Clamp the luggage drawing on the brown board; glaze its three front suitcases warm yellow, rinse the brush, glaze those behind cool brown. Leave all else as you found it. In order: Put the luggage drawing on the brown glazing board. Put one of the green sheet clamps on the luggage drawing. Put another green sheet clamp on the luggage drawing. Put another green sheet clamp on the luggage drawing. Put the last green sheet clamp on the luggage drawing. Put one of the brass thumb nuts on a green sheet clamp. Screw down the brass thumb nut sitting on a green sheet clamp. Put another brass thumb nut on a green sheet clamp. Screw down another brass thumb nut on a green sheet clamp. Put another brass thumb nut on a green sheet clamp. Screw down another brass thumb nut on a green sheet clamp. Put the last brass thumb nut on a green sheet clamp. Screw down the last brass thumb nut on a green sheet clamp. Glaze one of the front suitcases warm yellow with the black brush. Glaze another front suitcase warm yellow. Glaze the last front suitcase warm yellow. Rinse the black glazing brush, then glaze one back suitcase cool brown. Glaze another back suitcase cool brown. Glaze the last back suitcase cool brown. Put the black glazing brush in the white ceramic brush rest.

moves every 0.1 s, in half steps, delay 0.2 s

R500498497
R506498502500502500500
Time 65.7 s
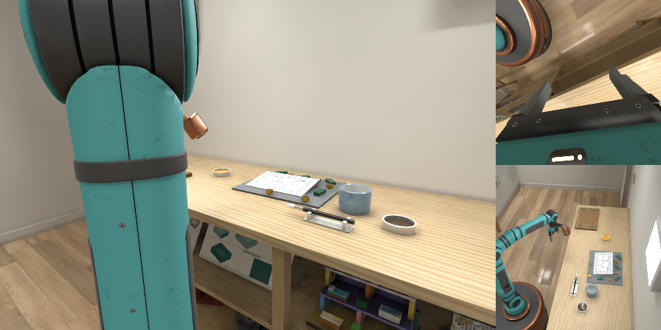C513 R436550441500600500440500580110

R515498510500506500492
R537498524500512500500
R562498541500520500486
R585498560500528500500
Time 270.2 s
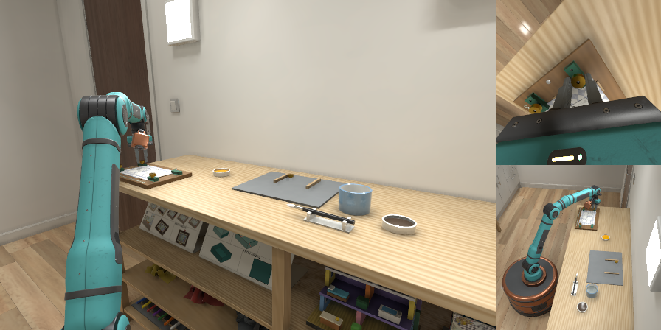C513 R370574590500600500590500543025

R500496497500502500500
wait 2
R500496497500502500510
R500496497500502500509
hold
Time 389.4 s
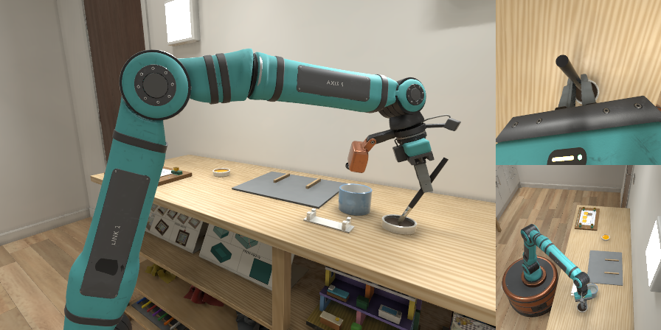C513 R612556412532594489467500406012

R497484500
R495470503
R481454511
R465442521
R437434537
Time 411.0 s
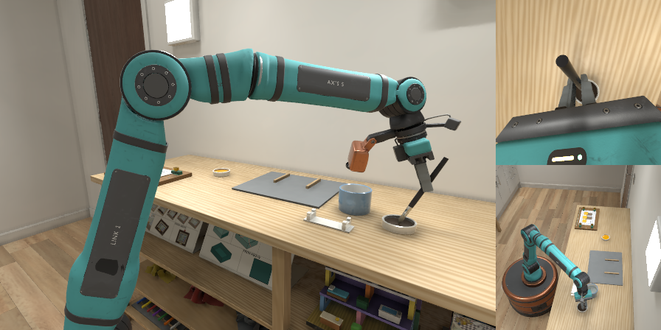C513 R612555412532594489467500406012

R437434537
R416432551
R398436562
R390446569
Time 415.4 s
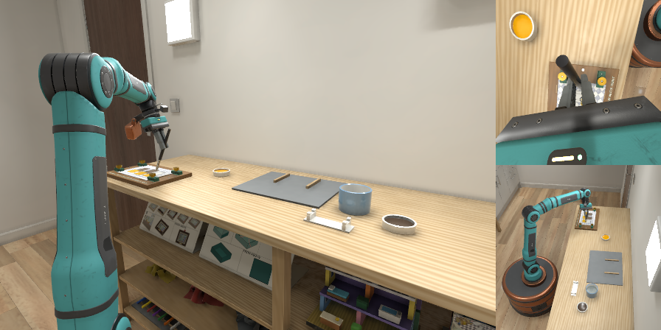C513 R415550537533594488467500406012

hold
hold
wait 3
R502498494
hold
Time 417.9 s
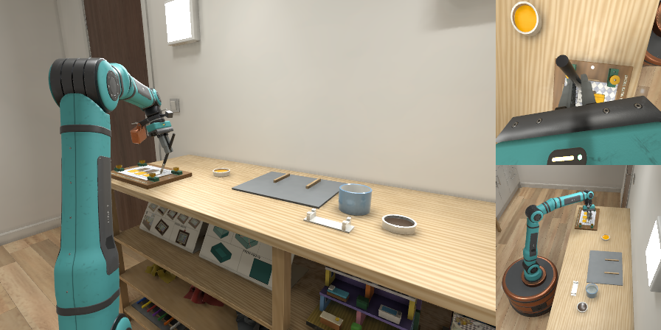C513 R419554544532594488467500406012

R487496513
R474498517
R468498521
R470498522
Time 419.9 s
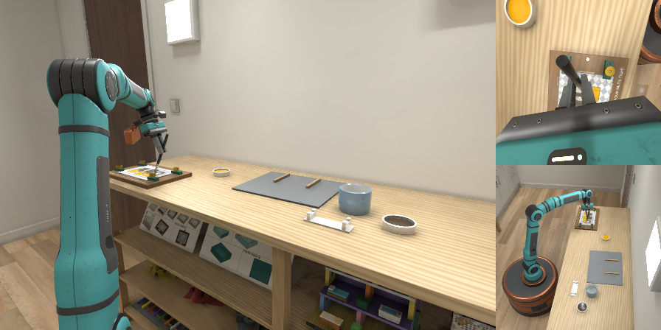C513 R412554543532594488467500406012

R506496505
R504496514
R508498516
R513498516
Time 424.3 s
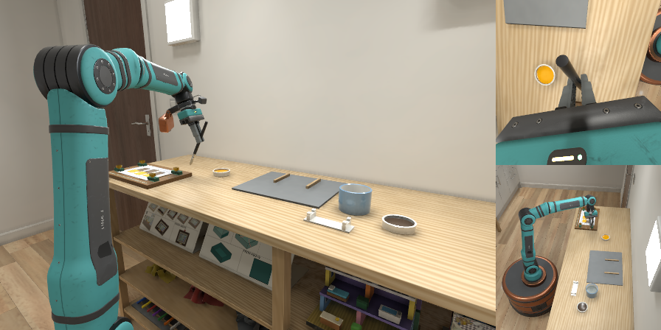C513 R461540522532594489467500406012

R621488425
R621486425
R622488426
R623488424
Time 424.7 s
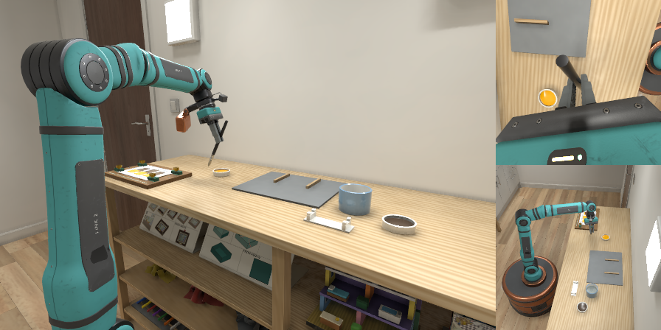C513 R481539510532594489467500406012

R623488424
R622488426
R622488426
R623488424
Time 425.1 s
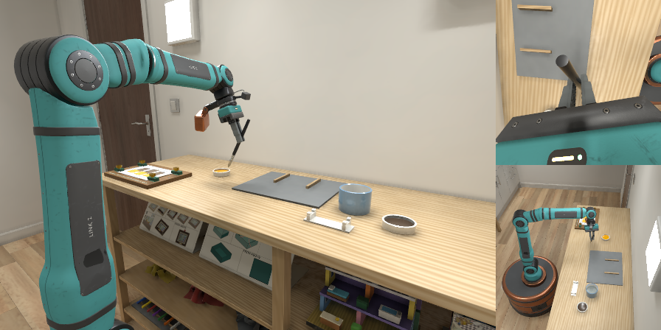C513 R502537498532594489467500406012

R623488424
R622488423
R622488426
R622490426
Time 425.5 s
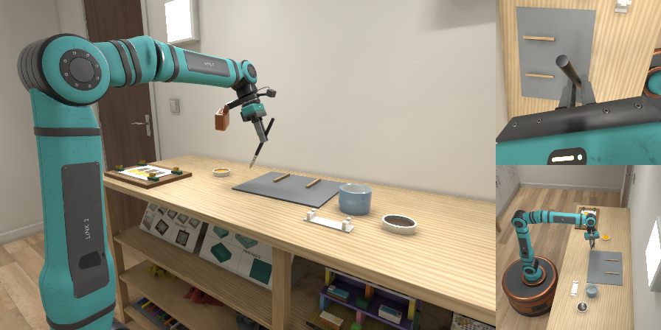C513 R520536487532594489467500406012

R622490426
R623492424
R623494424
R624496427
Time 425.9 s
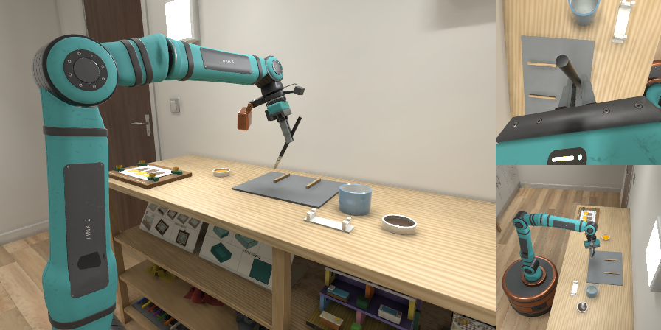C513 R543534473532594489467500406012

R622500426
R622500426
R622502426
R622502426
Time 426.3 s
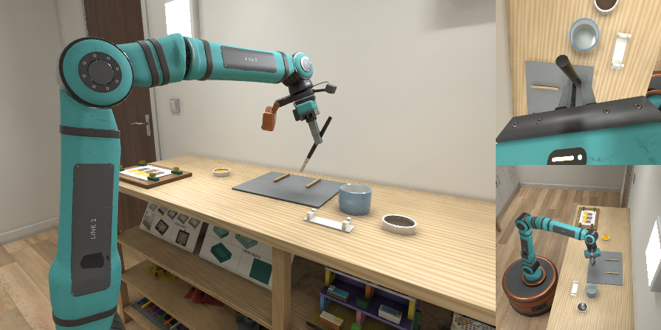C513 R563534460532594489467500406012

R621504427
R613504431
R601506440
R573510456
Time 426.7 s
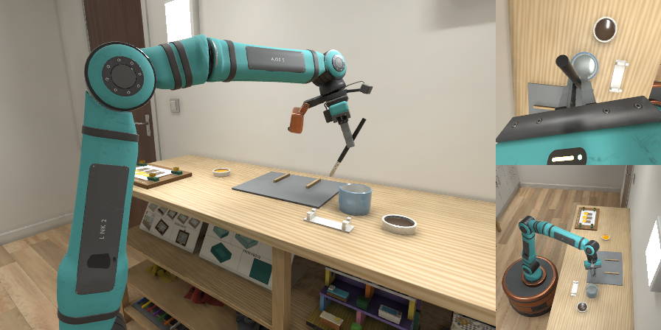C513 R584535448532594489467500406012

R545512472
R518510486
hold
R498500499
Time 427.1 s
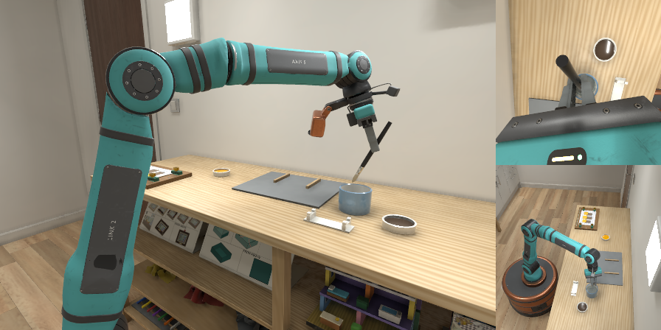C513 R594538442532594489467500406012

hold
hold
hold
hold
R496496502
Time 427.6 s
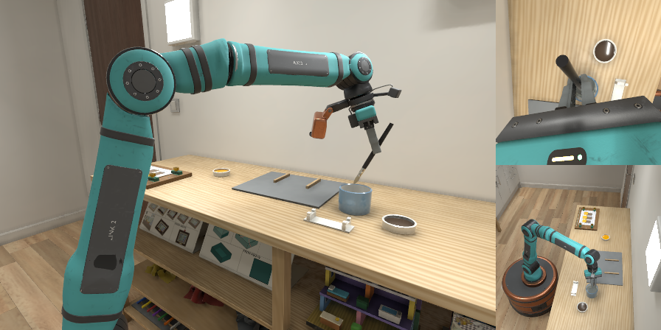C513 R594538442532594489467500406012

R495496503
hold
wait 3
R498510499
R498526499
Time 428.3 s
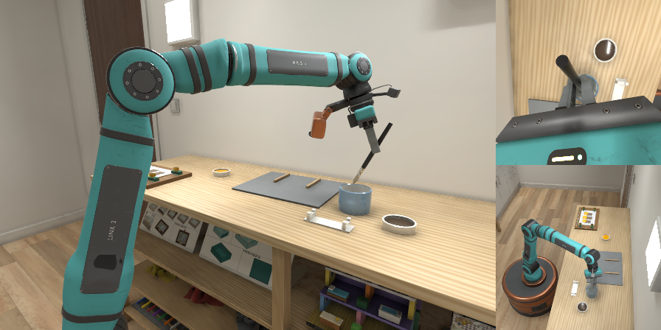C513 R593538443532594489467500406012

R498552499
R499570502
R502572504
R505562507
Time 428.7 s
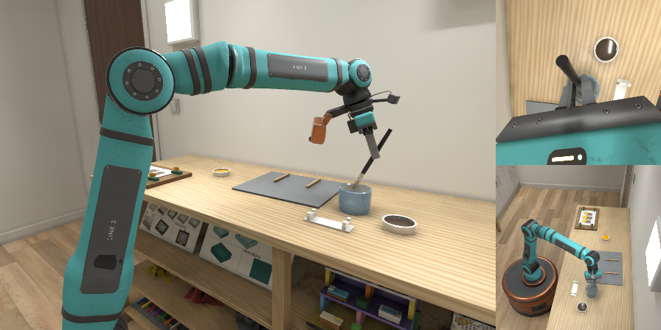C513 R594545443532594489467500406012

R506538512
R503516515
R492502514
R481498508
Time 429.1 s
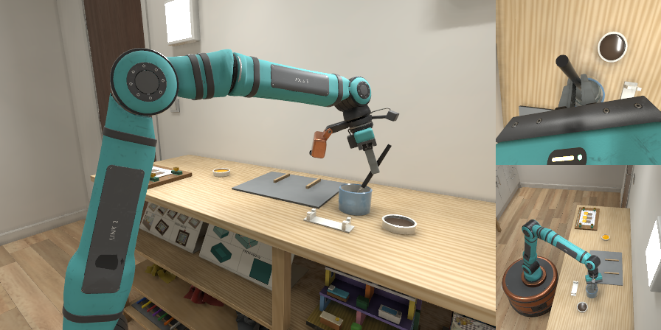C513 R595553444532594489467500406012

R476498499
R475498490
R482496481
R490496477
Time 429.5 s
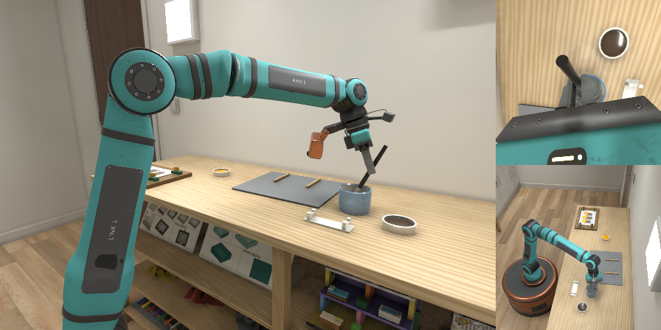C513 R592554445532594489467500406012

R501498476
R510498477
R518498484
R523496493
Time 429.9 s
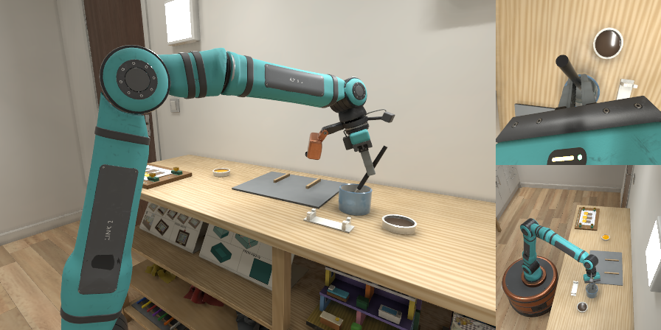C513 R591554441532594489467500406012

R523498506
R519498515
R510496523
R500496526
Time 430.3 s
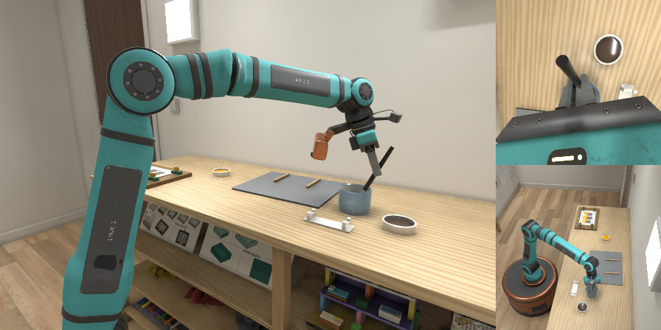C513 R595554441532594489467500406012

R489496524
R481496518
R475496509
R472498501
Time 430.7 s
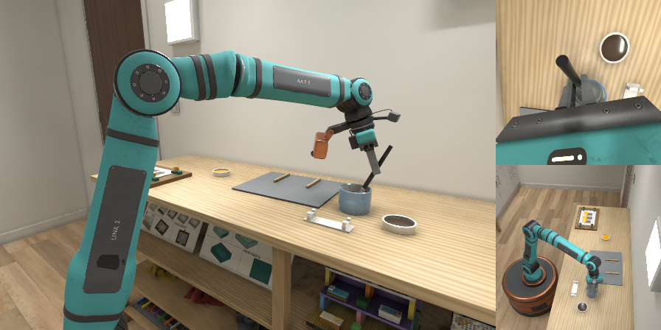C513 R595554445532594489467500406012

R475498490
R479496481
R490496477
R500498474
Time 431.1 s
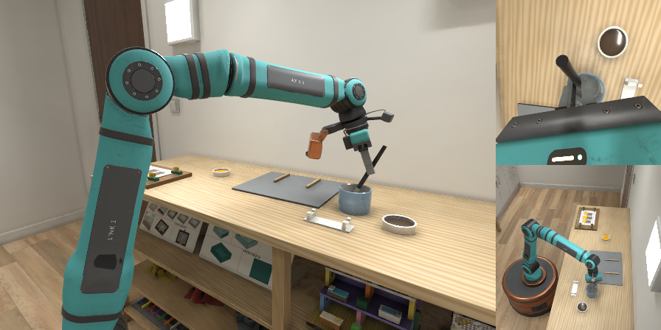C513 R592554444532594489467500406012

R510498477
R519498482
R523498493
R525498504
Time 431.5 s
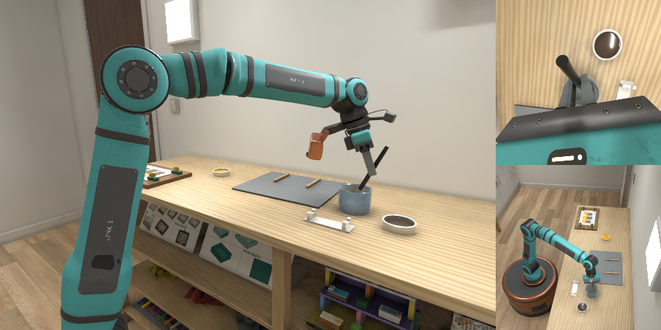C513 R592554440532594489467500406012

R518498516
R511494521
R498494522
R490492515
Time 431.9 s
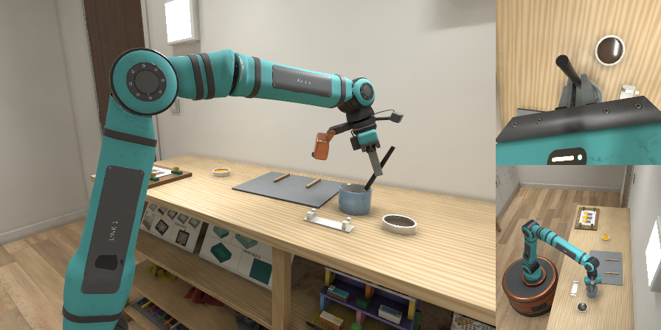C513 R596554442532594489467500406012

R482480504
R481462495
R485438490
R491420495
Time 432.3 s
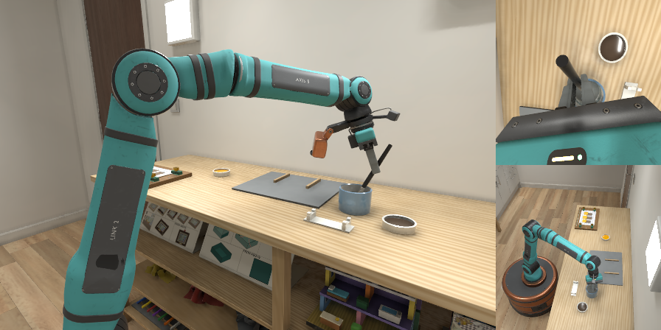C513 R594551443532594489467500406012

R497424498
R497440500
R498466499
hold
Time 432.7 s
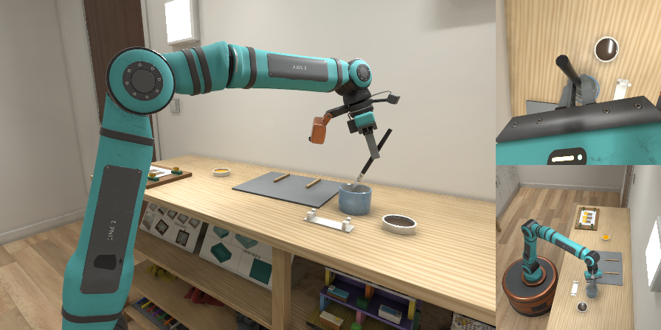C513 R594540443532594489467500406012

hold
R497496500
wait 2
R496486499
R494480498500500503500
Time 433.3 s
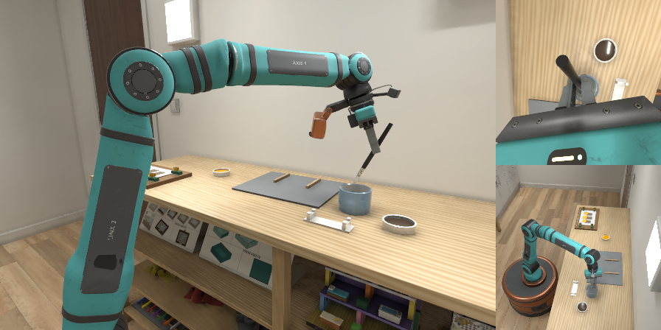C513 R594538443532594489467500406012

R482484494504504511500
R470498486508506519500
R456516481512510530500
R447530476514512537500
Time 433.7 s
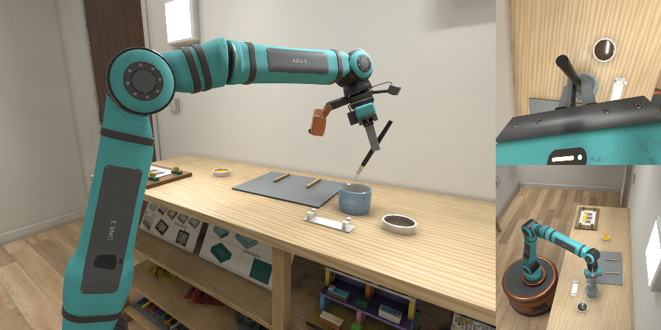C513 R592536442529595489466500406012

R442540477516514541500
R440544476518514542500
R439542477519514540500
R440540476519514540500
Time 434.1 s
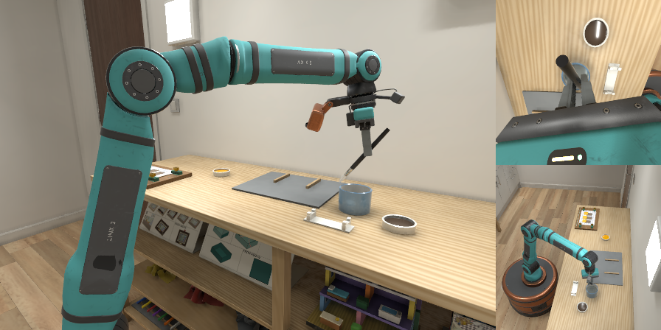C513 R584541438509600496460500409012

R448536479517512536500
R455530482516510531500
R458526485515508527500
R458526485515510527500
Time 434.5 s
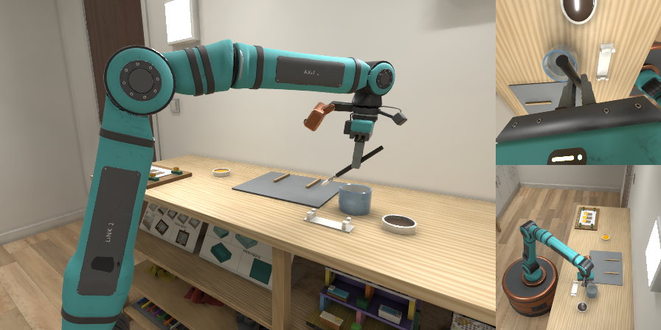C513 R576548435489599506453500412012

R452530483518510529500
R448536482521512535500
R443538478524514537500
R443540478524514537500
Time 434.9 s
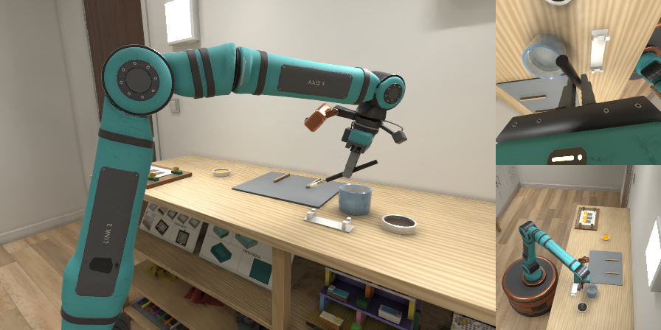C513 R568554432472594518448500415012

R443542478526514538500
R445546479526512535500
R451552482524512531500
R458558485520510526500
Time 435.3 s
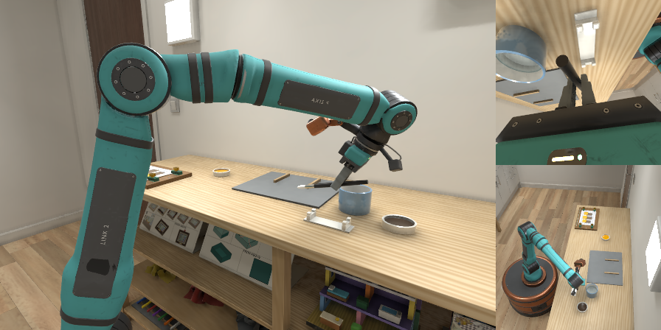C513 R559561429454582534441500419012

R472552491512506517500
R485542496
R494524498
hold
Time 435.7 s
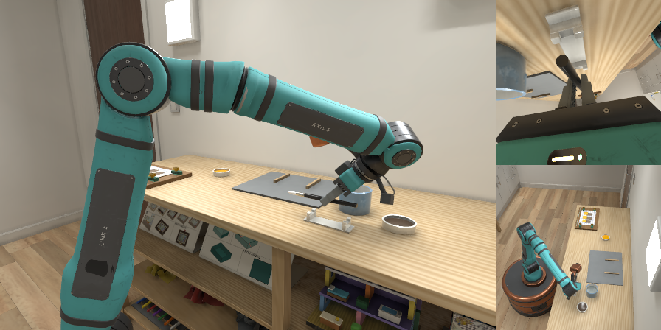C513 R553569426446571544437500423012

hold
hold
R497504500
R497512500
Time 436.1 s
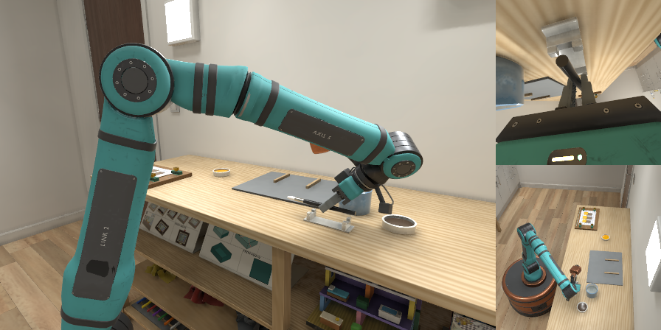C513 R552573426445571545437500423012

R497520500
R497524500
R497524500
R498520499
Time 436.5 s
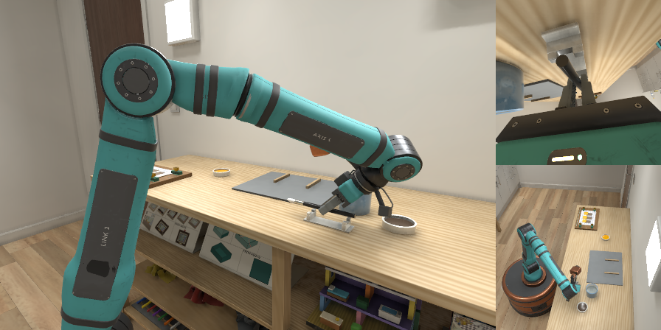C513 R552576426445571545437500423012

R500512500
hold
hold
R497498500
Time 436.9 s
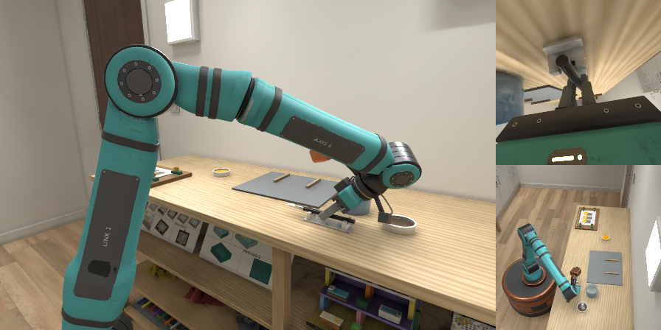C513 R553579426445571545437500423012

hold
hold
R497496500500500500519
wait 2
R497498500
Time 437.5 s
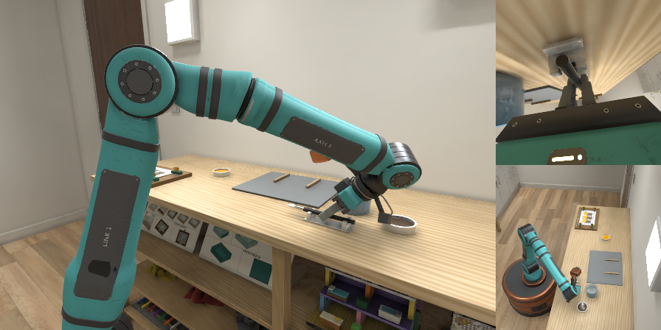C513 R553579426445571545437500423030

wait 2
R497494500
R497486500
R497468500500500500505
R497448500
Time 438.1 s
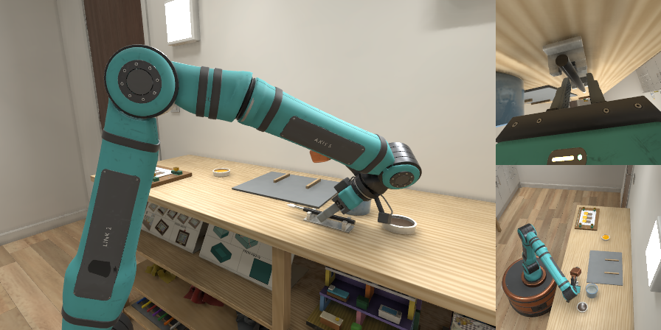C513 R552578426445571545437500423031

R497432500500500500522
R497426500
R497424500500500500522
R497426500
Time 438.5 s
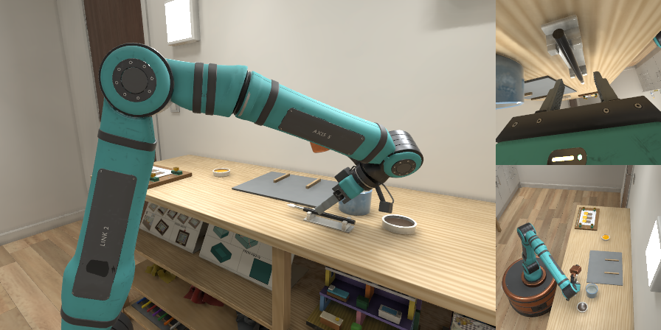C513 R552569426445571545437500423057

R497436500500500500508
R497450500
R497468500
hold
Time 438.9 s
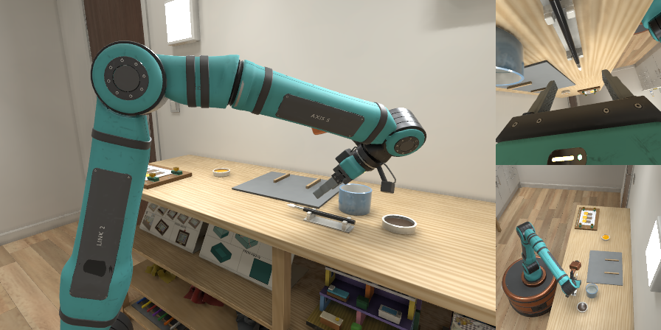C513 R552558426445571545437500423085

R497492500
hold
hold
hold
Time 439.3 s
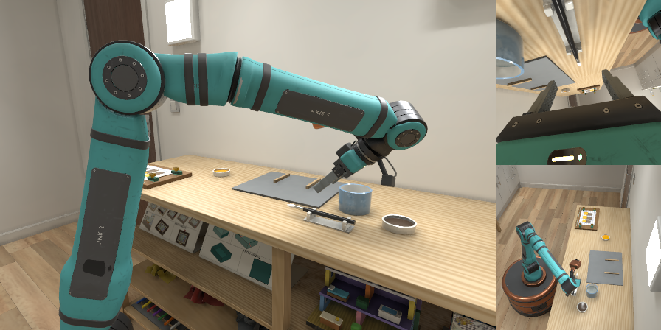C513 R552556426445571545437500423085

hold
hold
hold
hold
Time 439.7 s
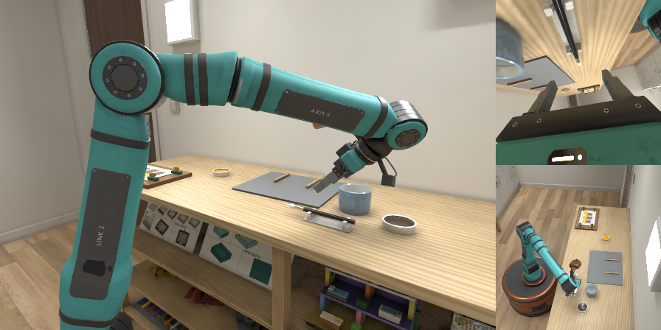C513 R552556426445571545437500423085

hold
hold
hold
hold
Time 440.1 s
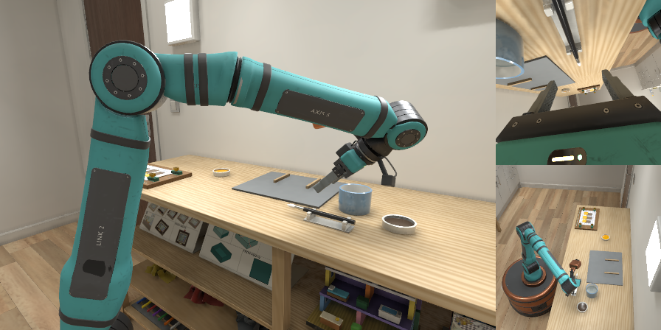C513 R552556426445571545437500423085

done
